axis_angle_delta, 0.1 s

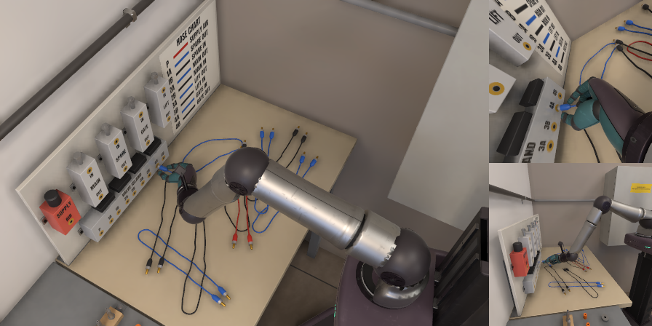R 708 -272 60, 89 -24 -38, -33 -92 -21, 12, tips 16 27 124, 15 64 125, 7 43 75, -10 40 66, -21 39 59. Base. Camera 245 507 1280, 16 -57 -80, -96 -27 0

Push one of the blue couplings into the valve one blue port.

position: -0.4 0.1 -0.1; gripper: 0.8; thumb: -0.1 0.3 0.0; index: 0.0 -0.1 0.0; middle: 0.0 0.0 -0.1; ring: 0.0 0.0 0.1; little: 0.0 0.0 0.1
base: 0.0 0.0 0.0
